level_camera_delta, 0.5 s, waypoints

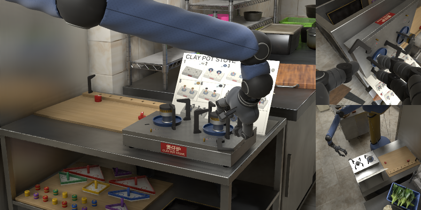R 215 487 1393, -12 66 75, -49 -69 53, 32, tips 0 -28 177, 15 27 178, -15 26 178. Base. Camera 1450, -1 29 96, 100 2 0

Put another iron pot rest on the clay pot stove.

R492562476549537535501t500500500i500499500m500500500 B500500500
